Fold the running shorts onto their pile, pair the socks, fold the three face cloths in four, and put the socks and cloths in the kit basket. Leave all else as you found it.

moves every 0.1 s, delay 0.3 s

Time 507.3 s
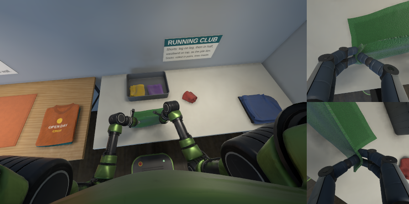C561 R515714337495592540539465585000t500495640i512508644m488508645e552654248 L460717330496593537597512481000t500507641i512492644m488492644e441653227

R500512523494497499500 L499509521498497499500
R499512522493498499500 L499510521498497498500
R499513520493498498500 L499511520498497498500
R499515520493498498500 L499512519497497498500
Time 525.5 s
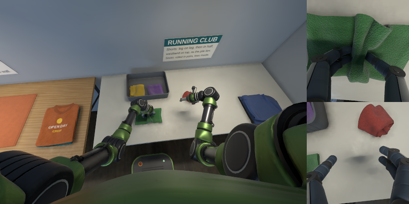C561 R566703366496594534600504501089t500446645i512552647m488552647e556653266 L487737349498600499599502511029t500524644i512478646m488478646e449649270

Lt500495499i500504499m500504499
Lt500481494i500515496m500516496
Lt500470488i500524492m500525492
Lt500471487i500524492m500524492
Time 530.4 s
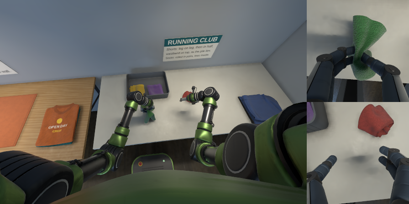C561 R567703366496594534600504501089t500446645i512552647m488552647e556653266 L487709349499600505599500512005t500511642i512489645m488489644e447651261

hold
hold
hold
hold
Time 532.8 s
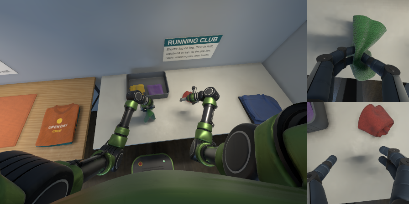C561 R567703366496594534600504501089t500446645i512552647m488552647e556653266 L487705349500600506599500513005t500511642i512489645m488489644e447652260

L505469516503498498500
L507474521504498498500t500476486
L509479525504499497500
L510484528503499497500
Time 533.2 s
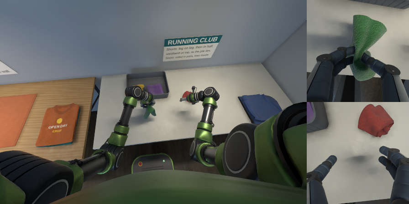C561 R567703366496594534600504501089t500446645i512552647m488552647e556653266 L488693353501599510599498514005t500511642i512489645m488489644e447651262

L511487530502499497500
L512490531502499497500
L512492531502499497500
L511494529502499497500
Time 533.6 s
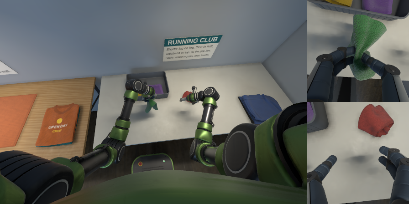C561 R567703366496594534600504501089t500446645i512552647m488552647e556653266 L491685361504599514599494516005t500511642i512489645m488489644e449649269

L510496525
L508497520501499498500
L505498514
L502499508
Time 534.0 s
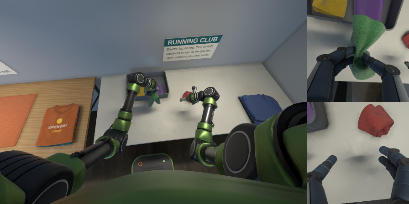C561 R566703366496594534600504501089t500446645i512552647m488552647e556653265 L496682373507598516598490517005t500511642i512489645m488489644e452645279

L500499503501500499500
hold
hold
hold
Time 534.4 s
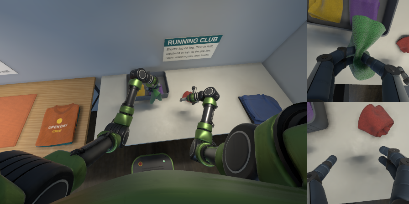C561 R566703366496594534600504501089t500446645i512552647m488552647e556653265 L498682379508598516598489518005t500511642i512489645m488489644e454642284

hold
hold
B504497500
B514491500
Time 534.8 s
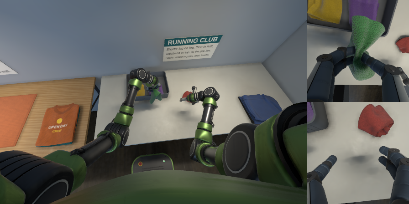C561 R567703366496594534600504501089t500446645i512552647m488552647e556653265 L499682379509598517598488517005t500511642i512489645m488489644e454642284

B527484500
B537478500
B543473500
B545471500
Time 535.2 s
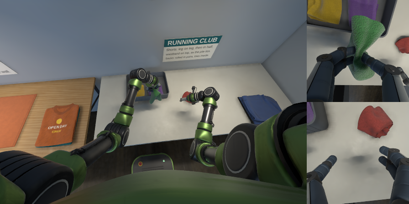C560 R567703366496594534600504501089t500446645i512552647m488552647e558653268 L499681380509598517598488517005t500511642i512489645m488489644e455642286

B543473500
B537478500
B526484501
B514492501
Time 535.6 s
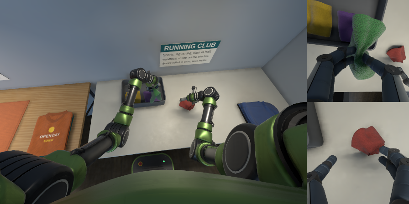C561 R567703366496594534600504501089t500446645i512552647m488552647e556653265 L499682379509598517598488517005t500511642i512489645m488489644e454642284

hold
hold
L499498498
hold
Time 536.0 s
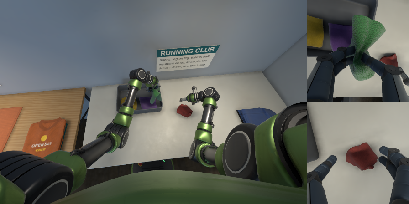C561 R566703364496594534600504501089t500446645i512552647m488552647e555653262 L498682377508598517598489517005t500511642i512489645m488489644e452642281

hold
hold
hold
hold
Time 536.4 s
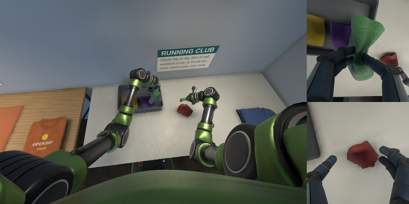C560 R567703366496594535600504501089t500446645i512552647m488552647e557653267 L499681380509598517598488517005t500511642i512489645m488489644e454642285

hold
hold
hold
hold
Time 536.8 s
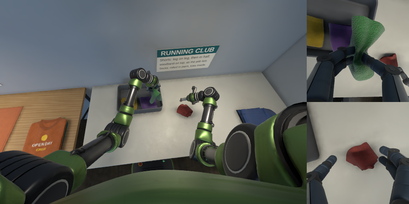C561 R566703365496594534600504501089t500446645i512552647m488552647e556653265 L498682379509598517598488517005t500511642i512489645m488489644e453642283

hold
hold
R499498498 L499498498
Re500506501 Le500505502
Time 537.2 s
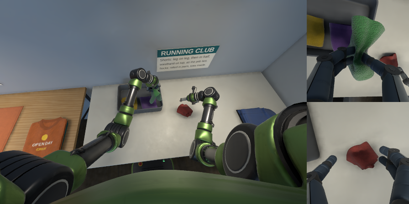C561 R567703366496594534600504501089t500446645i512552647m488552647e556653266 L499682379509598517598488517005t500511642i512489645m488489644e454642284

Re500511502 L499498498e501510503
Re501516502 Le501514504
Re501518503 Le501516505
Re501521504 Le501518506
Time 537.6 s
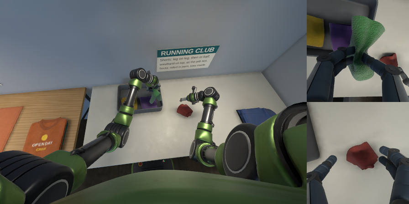C561 R566703366496594534600504501089t500446645i512552647m488552647e556653265 L499682379509598517598488517005t500511642i512489645m488489644e453642284

R499498499e501523504 Le501519506
Re502523505 Le502520507
Re502523505 Le502520507
Re502523506 Le502519507
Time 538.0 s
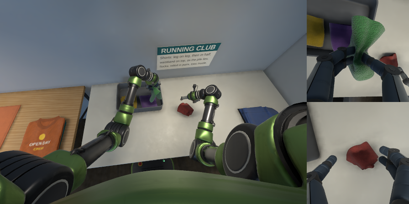C561 R566696366496594534600504501089t500446645i512552647m488552647e556653266 L499675379509598517598488517005t500511642i512489645m488489644e454641285

Re502521506 Le502517507
R500499499e502518506 L499499499e502515507
R500500499e502515505 Le501512506
Re501511504 L499500499
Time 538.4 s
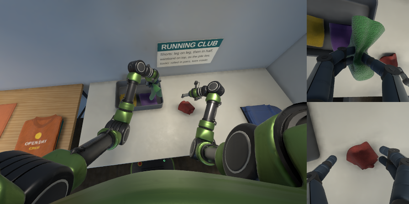C561 R566687366496594534600504501089t500446645i512552647m488552647e557652267 L499666379509598517598488517005t500511642i512489645m488489644e454640287

R499500499
hold
hold
hold
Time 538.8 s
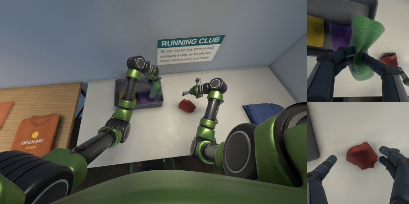C561 R567681366496594534600504501089t500446645i512552647m488552647e557652268 L499660379509598517598488517005t500511642i512489645m488489644e455639289

hold
hold
hold
hold
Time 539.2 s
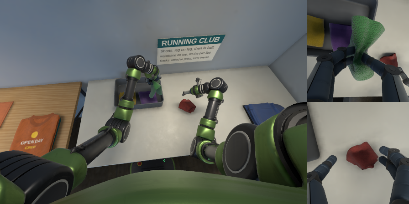C561 R567681366496594534600504501089t500446645i512552647m488552647e557652268 L499659379509598517598488517005t500511642i512489645m488489644e455639289

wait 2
L498504499499500498500
L497509500498501496500
L496515501498501494500
L496519502497502492500
L495522502497502491500
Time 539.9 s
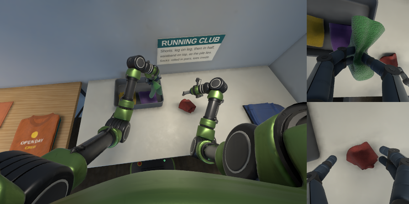C561 R566681366496594534600504501089t500446645i512552647m488552647e557652268 L499660379509598517598488517005t500511642i512489645m488489644e455639289

L495523502497502490500
L496523502497501489500
L497522502498501489500
L498521502498501489500
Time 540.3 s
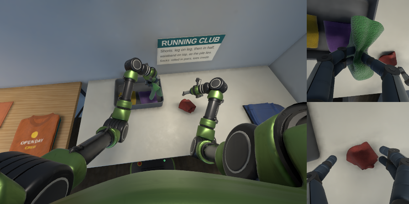C561 R566681366496594534600504501089t500446645i512552647m488552647e557652268 L498666380518598513597480516005t500511642i512489645m488489644e452639289

L498520501499501489500m500520491
L498517500499501490500
L498515500499501491500
L499511500500501493500
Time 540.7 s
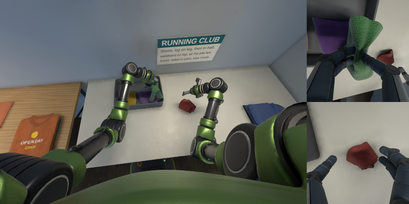C561 R567681366496594534600504501089t500446645i512552647m488552647e557652268 L497675381530595509594469515004t500511642i512489644m488489644e449639289

L499508500500501494500
L499504499
hold
hold
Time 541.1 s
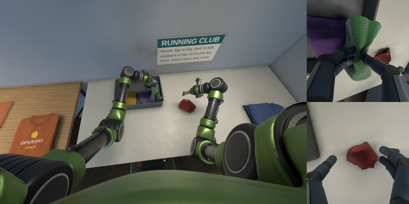C561 R567681366496594534600504501089t500446645i512552647m488552647e557652268 L497681382541591507590459514004t500511642i512490644m488490644e447639289

hold
hold
hold
hold
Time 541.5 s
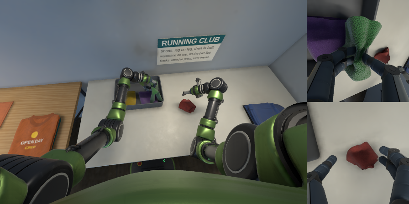C561 R567681366496594534600504501089t500446645i512552647m488552647e557652268 L497682382544590507589456514004t500511642i512490644m488490644e447639289

hold
hold
hold
hold
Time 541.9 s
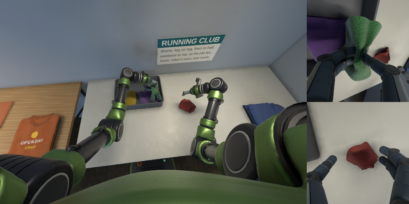C561 R567681366496594534600504501089t500446645i512552647m488552647e557652268 L497682382544590507589456514004t500511642i512490644m488490644e447639289

hold
hold
hold
hold
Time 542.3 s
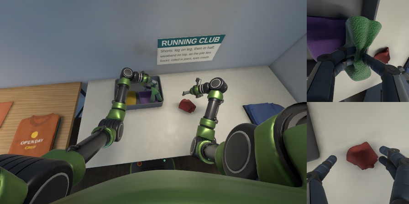C561 R567681366496594534600504501089t500446645i512552647m488552647e557652268 L497682382543590507589456514004t500511642i512490644m488490644e447639289

hold
hold
hold
hold
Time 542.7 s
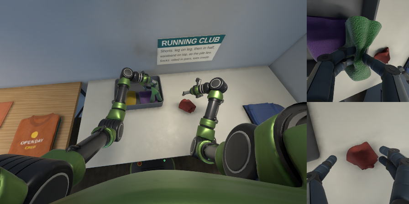C561 R567681366496594534600504501089t500446645i512552647m488552647e557652268 L497682382543590507589456514004t500511642i512490644m488490644e447639289

hold
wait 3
L495501498500500499500
L491504498500500497500
L485507498501500495500
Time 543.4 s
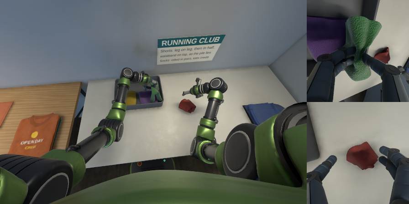C561 R567681366496594534600504501089t500446645i512552647m488552647e557652268 L497682382543590507589456514004t500511642i512490644m488490644e447639289

L481509498501500494500
L479510497501500494500
L479511497501500495500
L479512497501500495500
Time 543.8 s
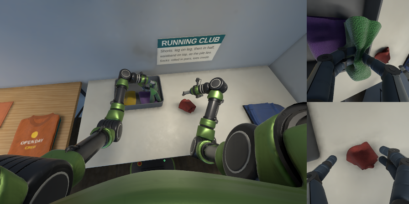C561 R566681366496594534600504501089t500446645i512552647m488552647e557652268 L494684381547588507587453513004t500511642i512490644m488490644e445640289

L479512497501500496500
L479512497501500496500
L479511497501500496500
L479512497500500496500
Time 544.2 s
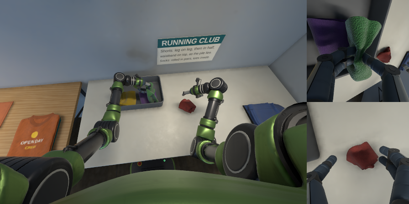C561 R567681366496594534600504501089t500446645i512552647m488552647e557652268 L486688381552585508584447513004t500511643i512490644m488490644e442640288

L480513497500500496500
L481513497501500496500i500520491
L481514497501500496500
L481514497501500496500
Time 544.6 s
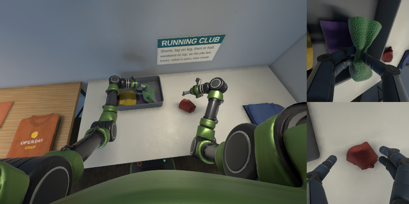C561 R567681366496594534600504501089t500446645i512552647m488552647e558652268 L479692380556582509581443513004t500512643i512490644m488490644e439640288

L482514497501500496500
L484513497
L486513497500500497500t500474485
L489510497
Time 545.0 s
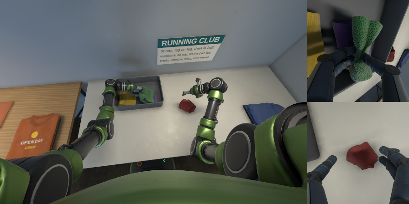C561 R567681366496594534600504501089t500446645i512552647m488552647e558652268 L473698380560579509578439512004t500512643i512490644m488490644e435639290

L491507498500500498500
hold
hold
hold
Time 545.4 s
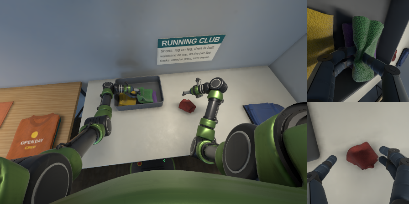C561 R567681366496594534600504501089t500446645i512552647m488552647e558652268 L468702379563577510576436512004t500512643i512490644m488490644e433637293

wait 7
Lt500479489i500516493m500515494
L500498499t500484493i500511496m500511496
Lt500486494i500509497m500509497
L501498499t500494498i500502499m500502499
L501498499t500504501i500494501m500494501
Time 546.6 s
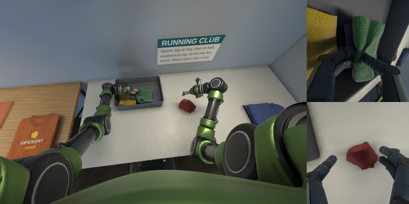C561 R567681366496594534600504501089t500446645i512552647m488552647e558652268 L467703379563577510576436512005t500512643i512490644m488490644e432636294

L500498499t500508502i500491502m500491502
Lt500508502i500492502m500492502
Lt500507501i500494501m500494501
Lt500507500i500494500m500494500
